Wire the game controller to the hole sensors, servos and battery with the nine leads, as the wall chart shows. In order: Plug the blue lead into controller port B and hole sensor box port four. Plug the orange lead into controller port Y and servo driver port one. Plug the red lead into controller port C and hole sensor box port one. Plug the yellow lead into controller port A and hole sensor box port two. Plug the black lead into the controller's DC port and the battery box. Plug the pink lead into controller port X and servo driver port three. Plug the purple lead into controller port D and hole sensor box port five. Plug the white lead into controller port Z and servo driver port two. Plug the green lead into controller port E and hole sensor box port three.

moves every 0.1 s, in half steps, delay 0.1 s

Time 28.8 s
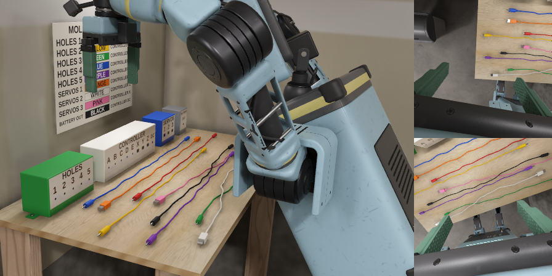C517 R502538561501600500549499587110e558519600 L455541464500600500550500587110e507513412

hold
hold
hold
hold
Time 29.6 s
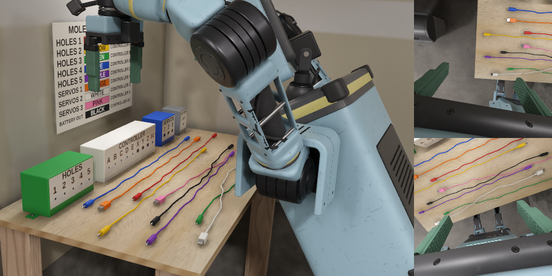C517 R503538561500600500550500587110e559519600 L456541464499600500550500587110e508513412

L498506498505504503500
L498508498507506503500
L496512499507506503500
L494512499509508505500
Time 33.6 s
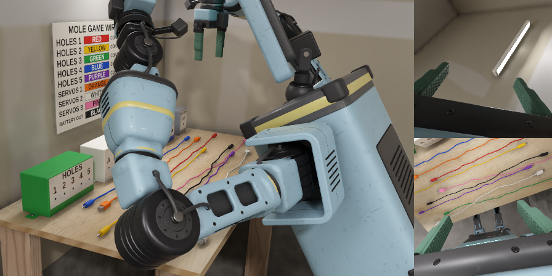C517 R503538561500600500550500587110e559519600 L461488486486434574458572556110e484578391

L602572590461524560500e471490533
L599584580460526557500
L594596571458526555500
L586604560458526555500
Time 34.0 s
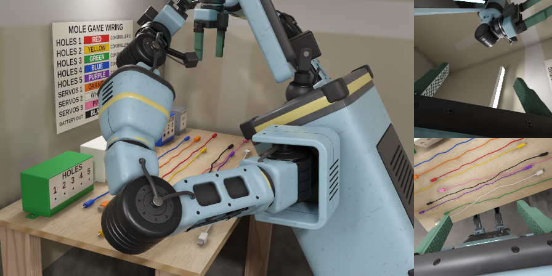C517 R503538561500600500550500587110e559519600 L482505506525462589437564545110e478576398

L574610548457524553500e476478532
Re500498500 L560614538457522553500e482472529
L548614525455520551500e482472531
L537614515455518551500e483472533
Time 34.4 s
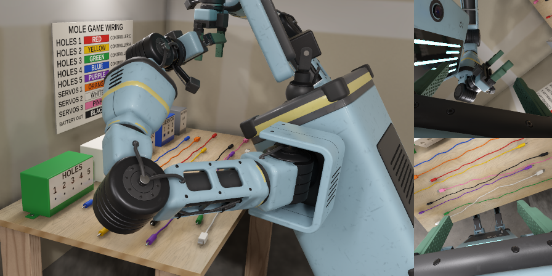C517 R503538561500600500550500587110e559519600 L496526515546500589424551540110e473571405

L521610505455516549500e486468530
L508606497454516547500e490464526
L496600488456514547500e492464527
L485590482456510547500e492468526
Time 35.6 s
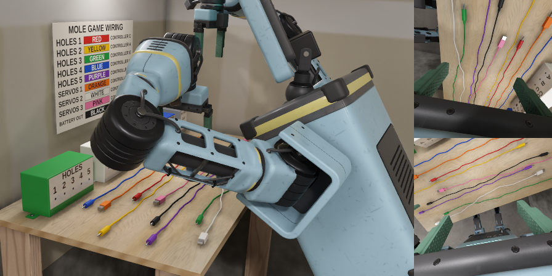C517 R503538561500600500550500587110e559519600 L487578503504598522406496534110e469552421

L463504467472498528500e506472515
L465500469474498526500e506474515
L469496470477496524500e506478511
L472494474481496521500e505482509
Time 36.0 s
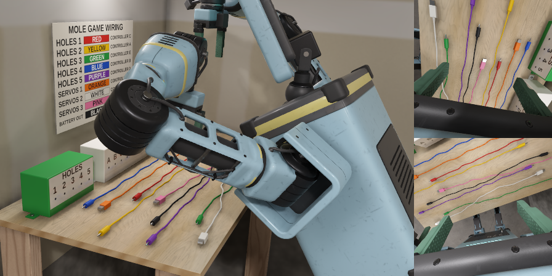C517 R503538561500600500550500587110e559519600 L479579496483599501408484535110e470546424

L476492477483496519500e503486510
L481492481484496517500e503486510
L483492482486498514500e505486507
L486492486490498512500
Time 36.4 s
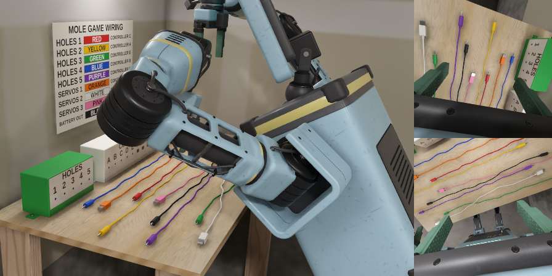C517 R503538561500600500550500587110e559519600 L474577491471595488409476535110e471542426

L490492489493498507500
L493496493495498505500
L497498496
L500500500498500502500
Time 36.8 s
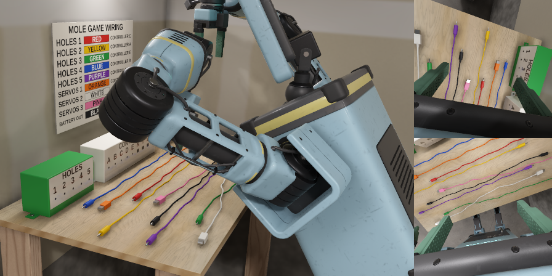C517 R503538561500600500550500587110e559519600 L472576489466592482410474535110e471541427

L500500500
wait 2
E499501
E492505
E486509
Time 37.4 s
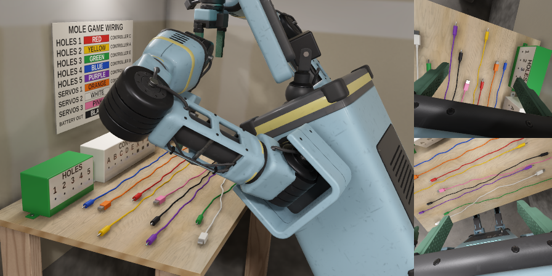C517 R503538561500600500550500587110e559519600 L472576489465592482410473535110e471541427

E486509
hold
hold
hold
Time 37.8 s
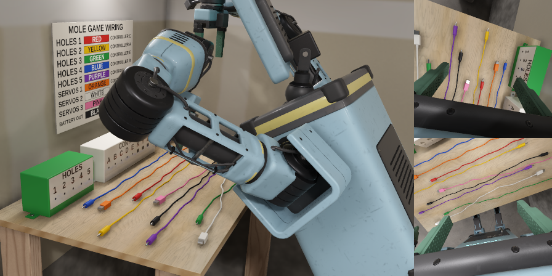C517 R503538561500600500550500587110e559519600 L472576489465592482410473535110e471541427

hold
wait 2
R498510511500506502460 L496504503500500500460
R495522524503512504460 L491510504500500500460
R491540543503520504460 L481518508500500498460
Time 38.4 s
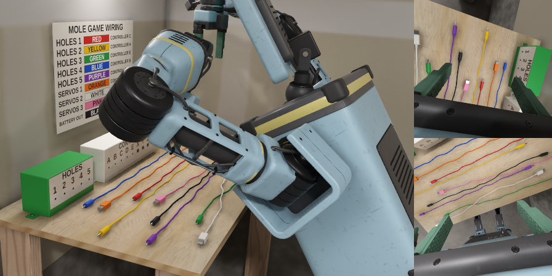C517 R503539562499600501552500585103e560519601 L472577489465592482410473535094e471541427

R488554558503528505460 L474524512500500500460
R486564568506534507460 L470528514500500500461
R486566572506536509467 L470528514
R486566572506536509500 L470528514
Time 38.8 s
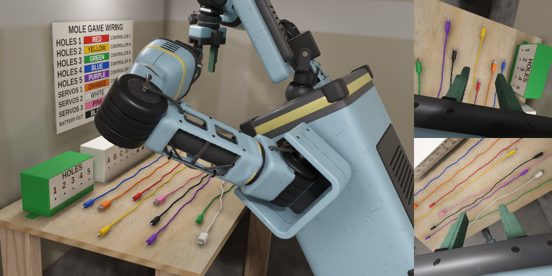C517 R500551575495600505570500572046e563524610 L466582491466592481410474535037e469544428

R484566573506536507500e522522538 L470528514
R484566573506536507500 L470530514
R486566572506536509500 L470530514
R486566572506536509500e512538536 L470530514e495510507
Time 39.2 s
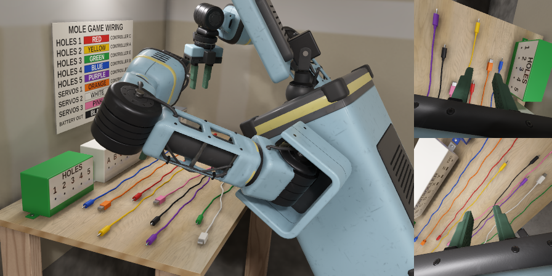C517 R496566591491599511587502550034e568530619 L459589494466592481410474535034e467548430

R486566572506536509500e507546535 L470528514502500498500
R486566572506534507500 L470528514
R486566572506534507500 L470530514
R486566572508536509500 L470530514
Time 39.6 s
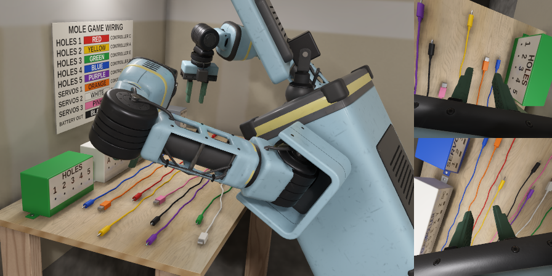C517 R493581608489598518597506525034e570539627 L453595497467593482410475535034e465551432

R488566572508536509500 L470530514
R488566572506536509500 L470528514
R487566574506536509500e501528514 L468530515
R489566574506536509500e498524511 L468530515500502500500
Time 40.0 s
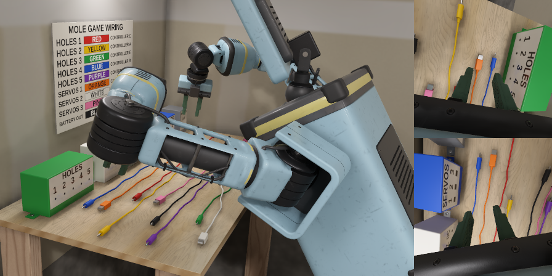C517 R491596624489596525599512498034e571546631 L446602500467593481410475535034e463554434

R488564570506534507500 L466532515
R489558566506534507500 L463538518500500500500
R491552557506532507500 L461540518
R494538542506524507500 L468532515
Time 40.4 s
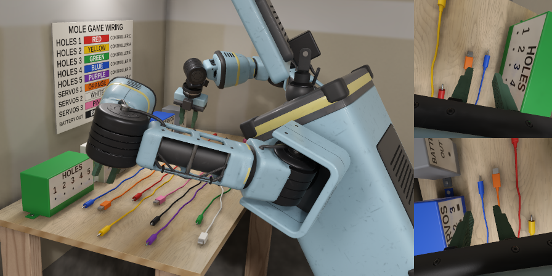C517 R488609639492594532594518472034e570552633 L438610504467593481410475535034e462558438

R495524526505514505500 L478520511
R499510513502506502500 L489510504500500500500
hold
hold
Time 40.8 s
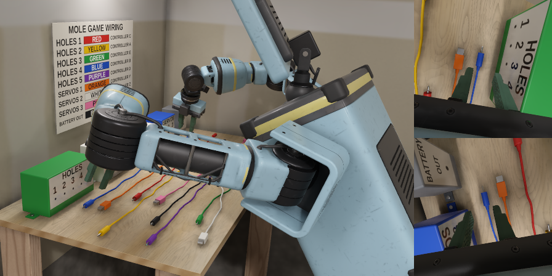C517 R487614644492593535591521464034e569555634 L434614506467593481410475535034e461560440

hold
R500500500
E498501
E481510
E452527
E419545
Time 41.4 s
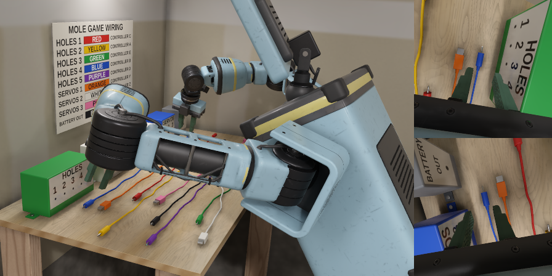C517 R487614644492593535591521464034e569555634 L434614506467593481410475535034e461560440

E397557
E393559
E409550
E441533
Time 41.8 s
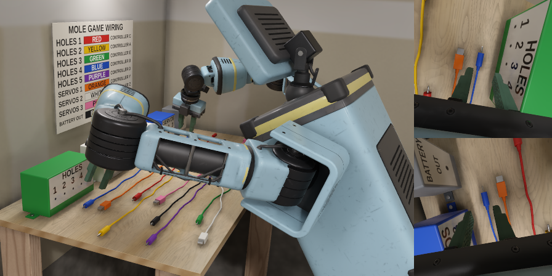C517 R487614644492593535591521464034e569555634 L434614506467593481410475535034e461560440

hold
hold
hold
hold
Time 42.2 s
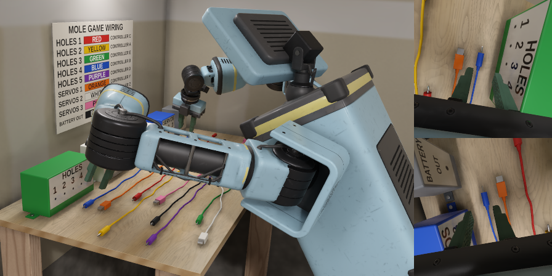C517 R487614644492593535591521464034e569555634 L434614506467593481410475535034e461560440

hold
hold
R500510506500500500489 L500510500501500499489
R502522510 L501520499500498497500
R503534514 L500530497
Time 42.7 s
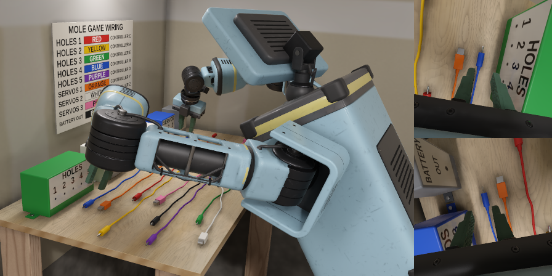C517 R487615645492593535591521464025e569556634 L434615506468593482409476535023e461561440

R503540517500498500495 L501534496497496497495e499506501
R506536514498498496500e500512503 L501532493497498494500
R507526507497500492500e494504497 L504524493498500490500
R511516500494500483500 L511518491494500480500
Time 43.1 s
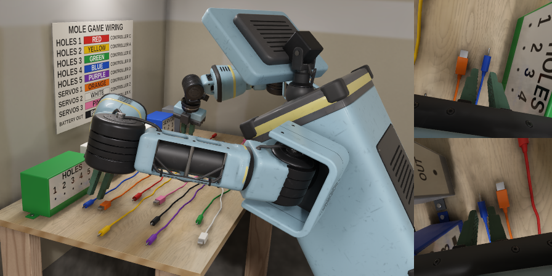C517 R488623648494594534592519465018e569560635 L434622505471594479408479534018e460563441

R517512494489500476500 L517512491489500473500
R514506494491500478500 L515506495491500475500
R511504494495500485500 L513508495492500482500
R506502497497500492500
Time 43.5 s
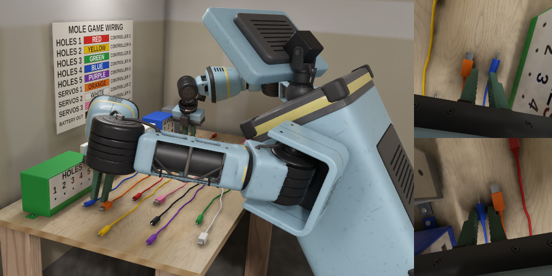C517 R491625647508596528593502464018e564561633 L437623503487596474406497534018e460564443

R501502499 L503510497498500496500
hold
hold
R499500499500500500482 L501510496500500497482
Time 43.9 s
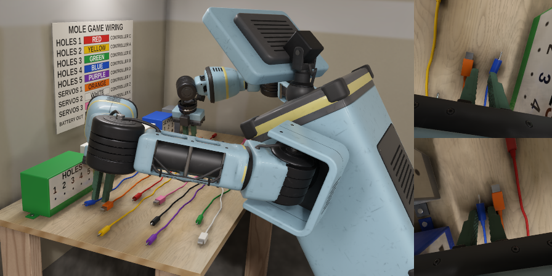C517 R492625646511596527593500464018e563561632 L438623503489596473406499534018e459564444

hold
L500510497
R500502500 L500510497499500499500
hold
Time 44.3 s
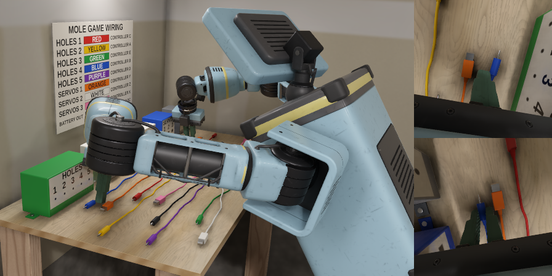C517 R492625646511596527593500464012e563561632 L438625503490596473406500534000e459565444

hold
hold
hold
L500500500500500500523
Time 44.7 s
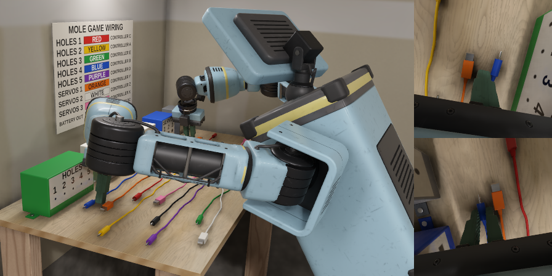C517 R492625646510596527593500464012e563561632 L438625503490596473406500534000e459565444

hold
hold
hold
L499498501501500501511
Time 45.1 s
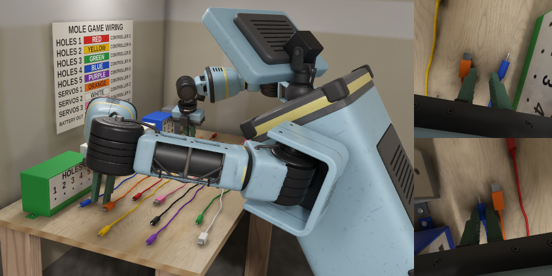C517 R492625646510596527593500464012e563561632 L438625503490596473406500534023e459565444

L496490504503500506500
L493478507505500513500
L491466513506500520500
L489458517509500525500
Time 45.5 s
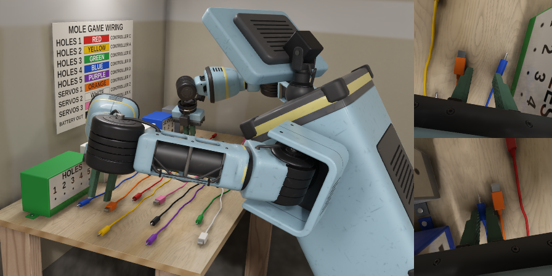C517 R492625646510596527593500464012e563561632 L437621504484595475406493534034e460564443

L491462516508500521500
L492472512505500515500
L496486507503500508500
hold
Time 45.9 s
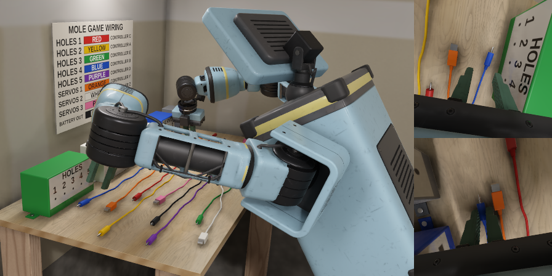C517 R492625646510596527593500464012e563561632 L435614507470593480408478534034e460560443

hold
hold
L493508499502506504489
L487516499503512508500
L484526496506516511500
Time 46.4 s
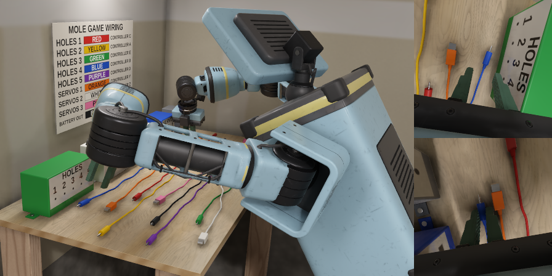C517 R492625646510596527593500464012e563561632 L434614507468593481409476535030e461560442

L483530498506516511495
L489530495503512506500
L497528492497506497500
L508520488491500486500
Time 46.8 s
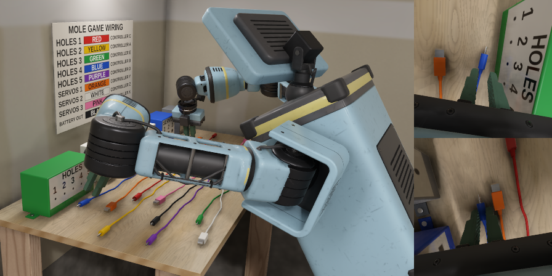C517 R492625646510596527593500464012e563561632 L431620506460591488415469543018e461563437

L519512488488498478500
L525508488485500472500
L524508486485500472500
L518506489488500478500
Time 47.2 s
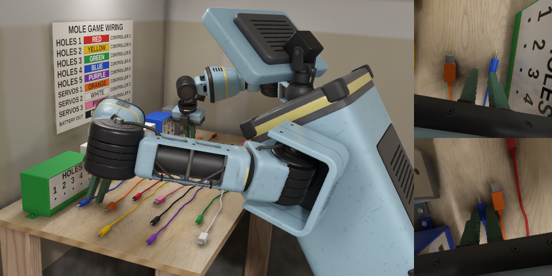C517 R492625646510596527593500464012e563561632 L435624503474595480412485545018e460565439

L512504493491500483500
hold
hold
L501500501
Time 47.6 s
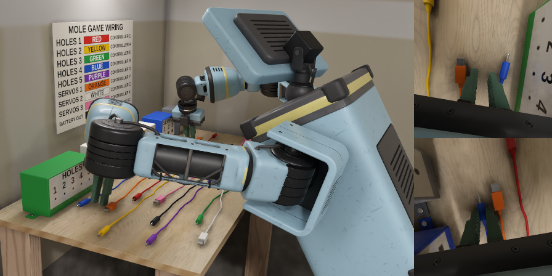C517 R492625646510596527593500464012e563561632 L437625501486596474411500546018e460565441

L501500501500500500482
hold
hold
hold
